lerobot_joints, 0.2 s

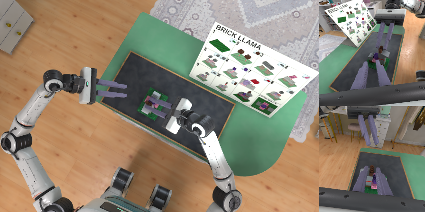R joints 89 16 -62 69 -73 69 -33, 564 95 939, 8 81 -58, 100 -10 0, 25. L joints 95 59 -68 83 -56 73 -39, 564 216 966, 34 -74 -58, -91 -41 0, 25. Torso joints 136. Camera 418 -13 1877, 16 8 -98, 40 -92 -1
{"right_j1.pos": 88.9, "right_j2.pos": 15.9, "right_j3.pos": -61.6, "right_j4.pos": 68.8, "right_j5.pos": -72.5, "right_j6.pos": 69.4, "right_j7.pos": -33.0, "right_grip.pos": 20, "left_j1.pos": 95.0, "left_j2.pos": 59.3, "left_j3.pos": -68.0, "left_j4.pos": 82.8, "left_j5.pos": -56.1, "left_j6.pos": 73.2, "left_j7.pos": -38.7, "left_grip.pos": 20, "t1.pos": 135.6}

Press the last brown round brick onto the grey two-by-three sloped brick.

{"right_j1.pos": 89.2, "right_j2.pos": 15.9, "right_j3.pos": -61.6, "right_j4.pos": 68.7, "right_j5.pos": -72.4, "right_j6.pos": 69.5, "right_j7.pos": -33.0, "right_grip.pos": 20, "left_j1.pos": 95.0, "left_j2.pos": 59.3, "left_j3.pos": -68.0, "left_j4.pos": 82.8, "left_j5.pos": -56.1, "left_j6.pos": 73.2, "left_j7.pos": -38.7, "left_grip.pos": 20, "t1.pos": 135.7}
